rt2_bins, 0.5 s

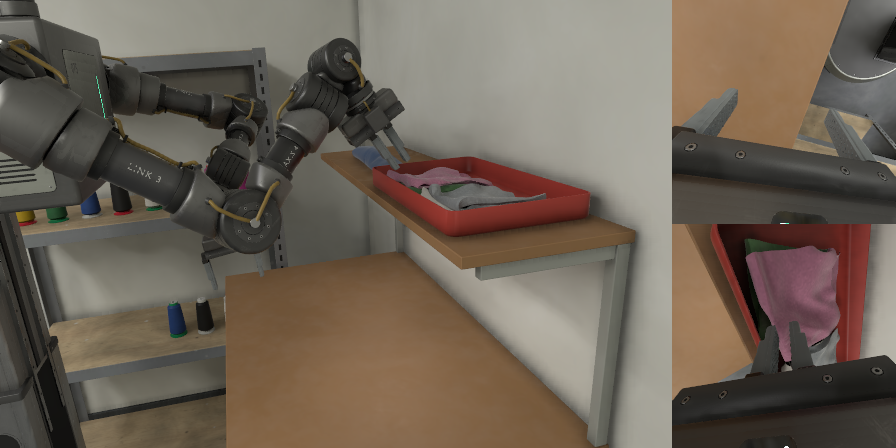R 668 -111 432, 54 0 -84, 84 -1 54, 15. L 343 174 127, 14 0 -99, -99 1 -14, 106. Base. Camera 358 -959 592, 20 93 -30, 97 -23 -7

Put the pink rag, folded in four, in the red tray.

0 114 127 147 126 106 129 187 128 128 128 128 128 128 9 128 128 128
